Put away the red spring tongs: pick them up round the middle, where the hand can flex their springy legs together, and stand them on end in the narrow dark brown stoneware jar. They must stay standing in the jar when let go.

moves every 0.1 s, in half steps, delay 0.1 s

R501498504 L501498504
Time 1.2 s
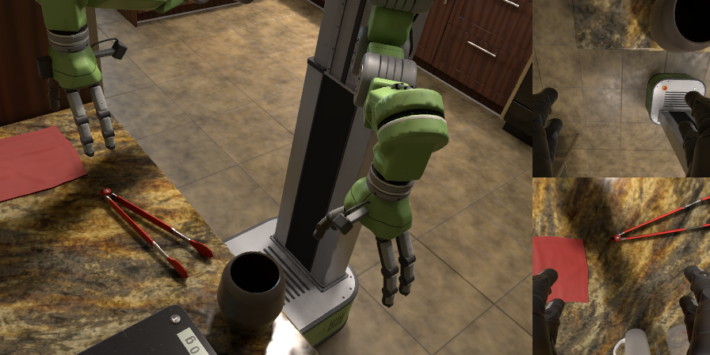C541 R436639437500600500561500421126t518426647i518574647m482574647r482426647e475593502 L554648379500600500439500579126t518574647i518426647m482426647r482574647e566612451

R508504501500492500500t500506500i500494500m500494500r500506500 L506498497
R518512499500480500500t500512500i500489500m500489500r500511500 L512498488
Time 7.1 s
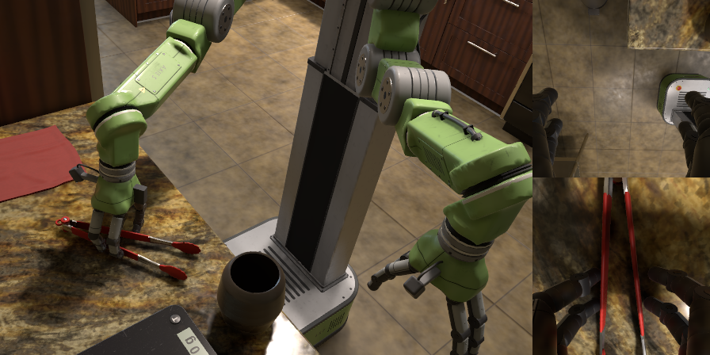C541 R453689415497599488527513595046t518474647i518536646m482532647r482470647e483608493 L572647356500600500439500579126t518574647i518426647m482426647r482574647e572606430

Rt500505500m500495500r500499500
Rt500500499m500499500
hold
Ri500495501
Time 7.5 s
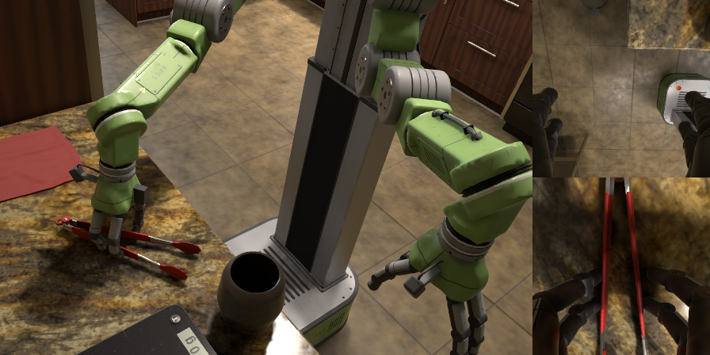C541 R453689415497599487527513595042t518475647i518534646m482530647r482470647e483608493 L572647356500600500439500579126t518574647i518426647m482426647r482574647e572606430

hold
Rt500499500
Ri500495500
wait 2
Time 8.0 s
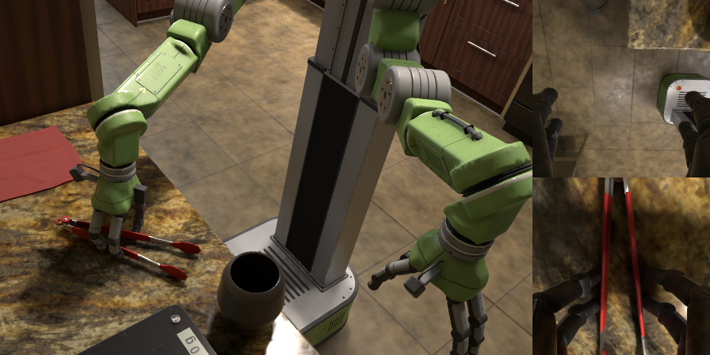C541 R453689415496599488527513595043t518474646i518533646m482530647r482470647e483608493 L572647356500600500439500579126t518574647i518426647m482426647r482574647e572606430

Ri500495500
Ri500496500m500500501
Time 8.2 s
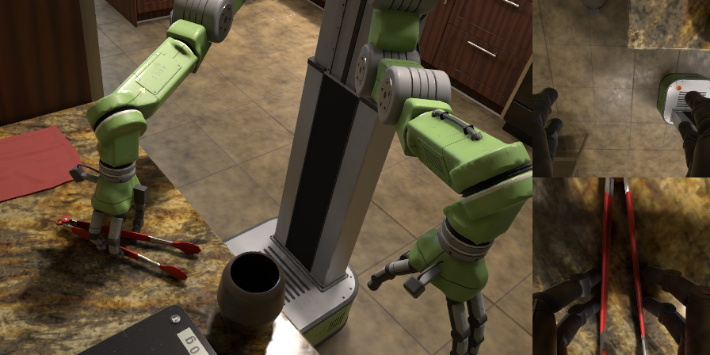C541 R453689415497599487527513595041t518474646i518530646m482531646r482470647e483608493 L572647356500600500439500579126t518574647i518426647m482426647r482574647e572606430

Ri500496500
Ri500496500
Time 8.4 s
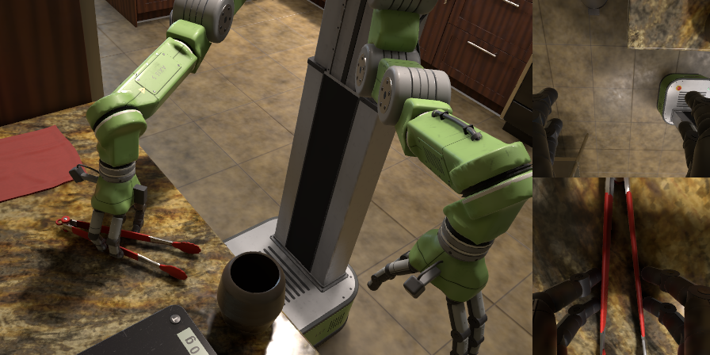C541 R453689415497599487527513595038t518474646i518528646m482531646r482470647e483608493 L572647356500600500439500579126t518574647i518426647m482426647r482574647e572606430

Ri500496500
Ri500496500
Rt500507498i500490497m500489498r500512497
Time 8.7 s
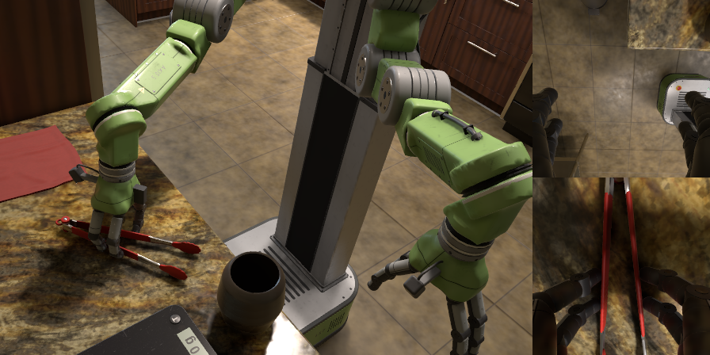C541 R453689415497599487527513595036t518474646i518526646m482531646r482470647e483608493 L572647356500600500439500579126t518574647i518426647m482426647r482574647e572606430

Rt500521493i500472489m500470490r500532489
R503500504t500532485i500457476m500454477r500546476
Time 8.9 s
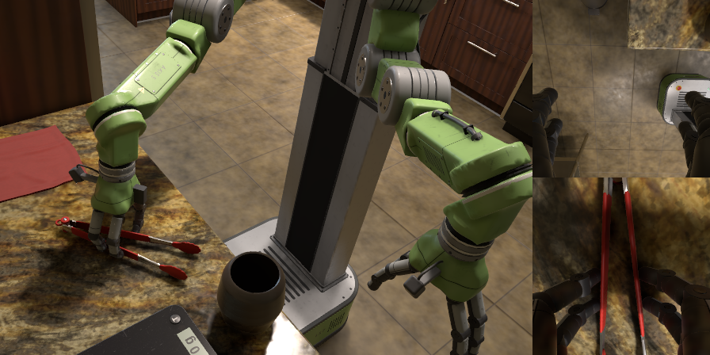C541 R453689415497599487527513595031t518476646i518523646m482528646r482473646e483609493 L572647356500600500439500579126t518574647i518426647m482426647r482574647e572606430

R503488504t500529485i500459475m500460478r500540477
R501484504t500520489i500470481m500474486r500526485
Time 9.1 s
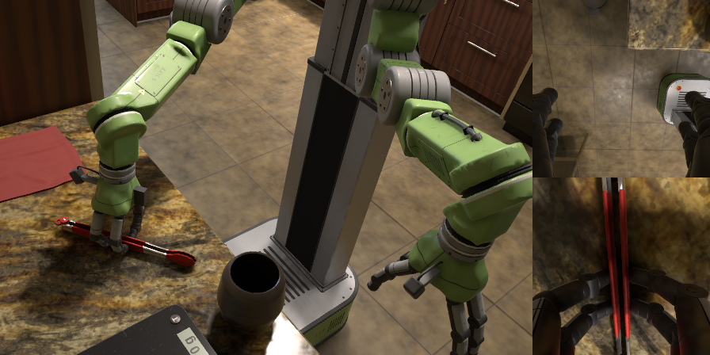C541 R453690415497599487527513595007t518487642i518511642m482512641r482490641e483609493 L572647356500600500439500579126t518574647i518426647m482426647r482574647e572606430

Ri500470481m500475487r500525486
hold
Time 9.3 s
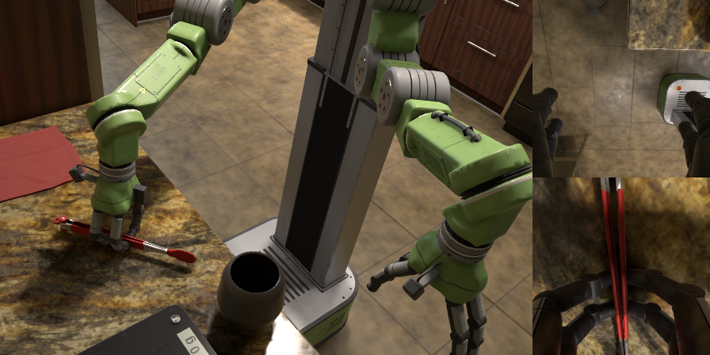C541 R453688414497599487527513595006t518488642i518510641m482511640r482490641e483609494 L572647355500600500439500579126t518574647i518426647m482426647r482574647e572606431

hold
hold
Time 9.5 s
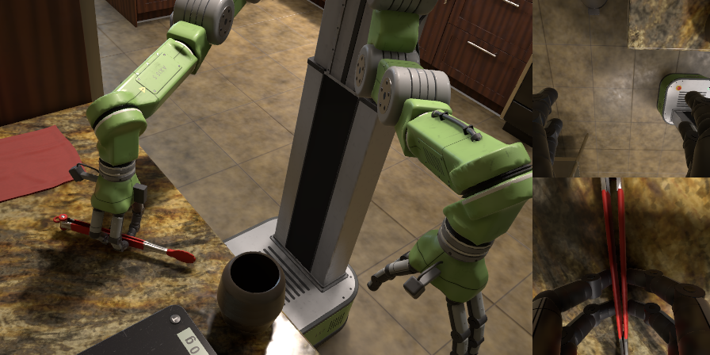C541 R453688415497599487527514595006t518488642i518510641m482511641r482490641e483609494 L572647356500600500439500579126t518574647i518426647m482426647r482574647e572606431

hold
R503500506
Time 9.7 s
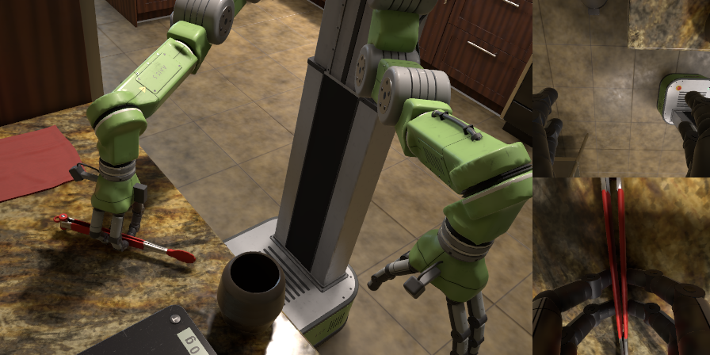C541 R453688415497599487527514595006t518488642i518510641m482511641r482490641e483609494 L572647356500600500439500579126t518574647i518426647m482426647r482574647e572606431

hold
hold
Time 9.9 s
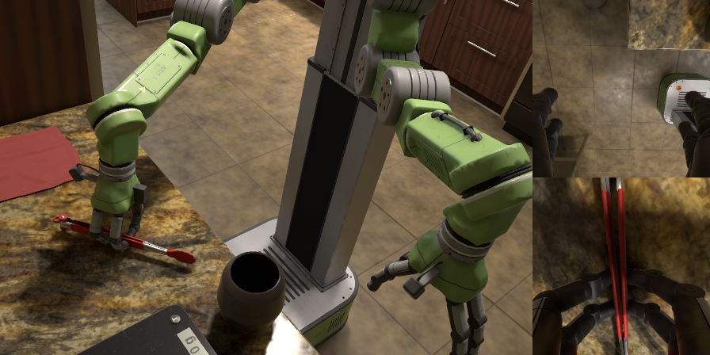C541 R453688415497599487527514595006t518488642i518510641m482511641r482490641e483609494 L572647356500600500439500579126t518574647i518426647m482426647r482574647e572606431

R501496506
hold
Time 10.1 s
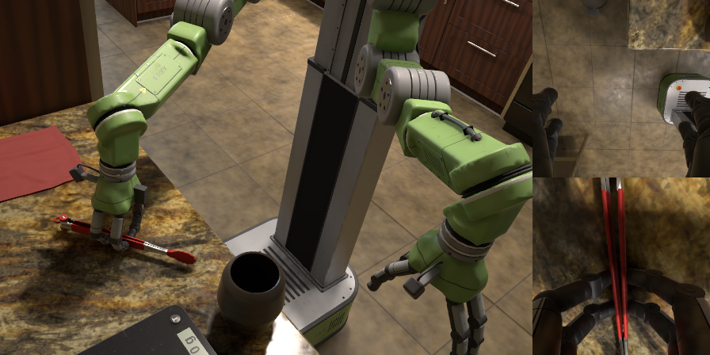C541 R453689415497599487527514595006t518488642i518510641m482511641r482490641e483610494 L572647356500600500439500579126t518574647i518426647m482426647r482574647e572606431

hold
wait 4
R504466510
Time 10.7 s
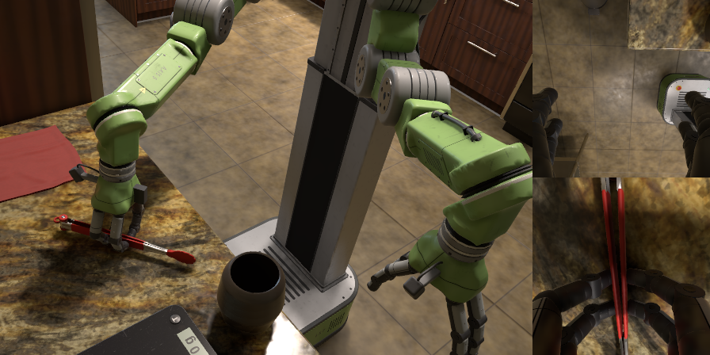C541 R453689415497599487527514595006t518488642i518510641m482511641r482490641e483609494 L572647356500600500439500579126t518574647i518426647m482426647r482574647e572606431

R508434511498498502500
R516406510494492511500t500520488r500525486e525516526
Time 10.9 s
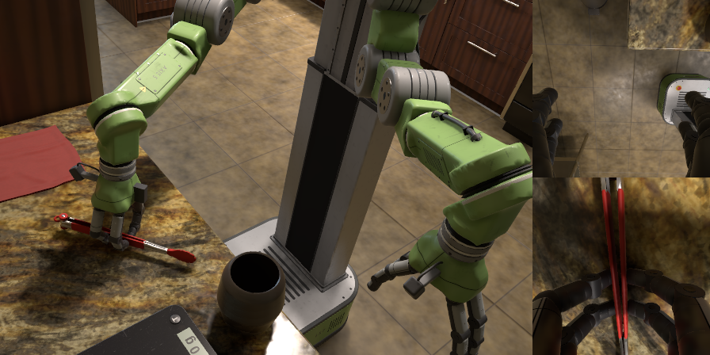C541 R453686415497599487527513595006t518488642i518510641m482511641r482490641e484610494 L572647356500600500439500579126t518574647i518426647m482426647r482574647e572606431

R526388508491484520500
R533388503487478529500
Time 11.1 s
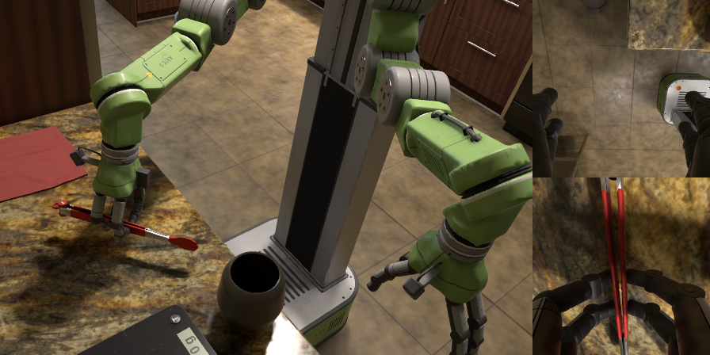C541 R455674416491598483523518596006t518488642i518510641m482511641r482490641e489613500 L572647356500600500439500579126t518574647i518426647m482426647r482574647e572605431

R538400498482472538500
R541408491481468542500
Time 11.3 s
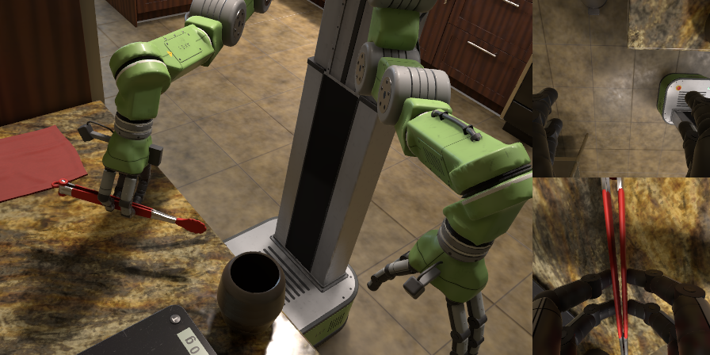C541 R458662415482595476511526596006t518488641i518510641m482511641r482490641e494616505 L572647356500600500439500579126t518574647i518426647m482426647r482574647e572605431

R544414486481468542500
R548420482481468542500
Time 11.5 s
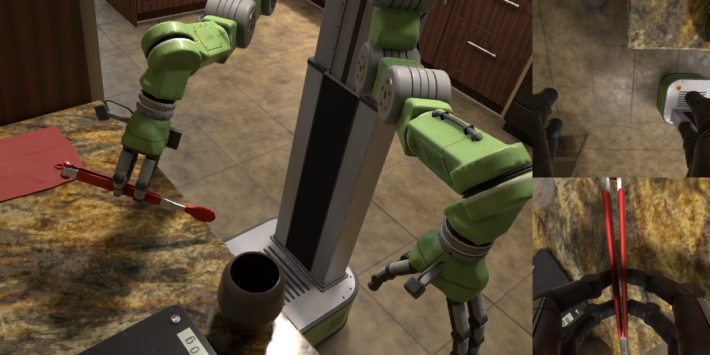C541 R461655414473591469499532595006t518488641i518510641m482511641r482490641e497617507 L572647356500600500439500579126t518574647i518426647m482426647r482574647e572605431

R552426481481468542500
R557430478479468542500
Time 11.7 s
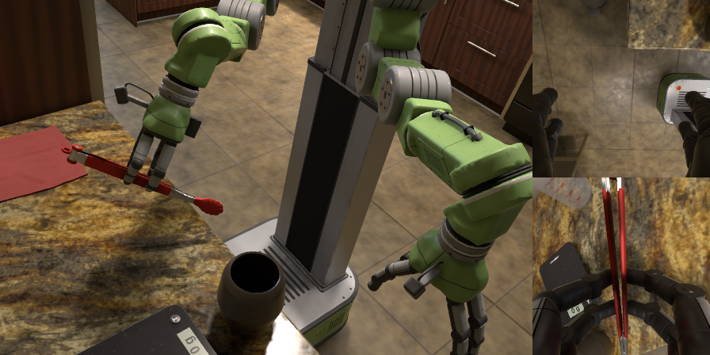C541 R466646412464583458482538591006t518488641i518510641m482511641r482490641e502620510 L572647356500600500439500579126t518574647i518426647m482426647r482574647e572605430

R561436476479468542500
R562442473479468542500
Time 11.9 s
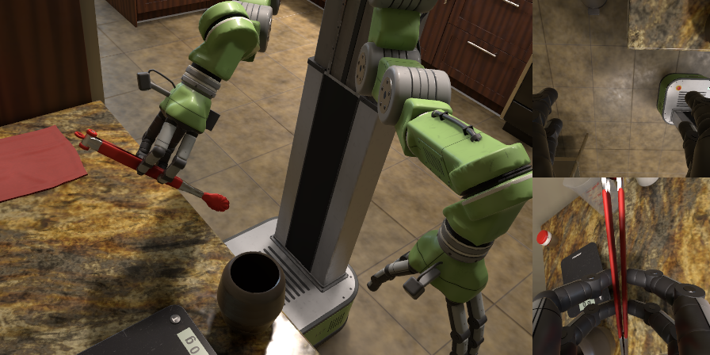C541 R472638409457573447465541584006t518488641i518510641m482511641r482490641e507622513 L572647356500600500439500579126t518574647i518426647m482426647r482574647e572605431

R564446469479468542500
R568454468479468542500
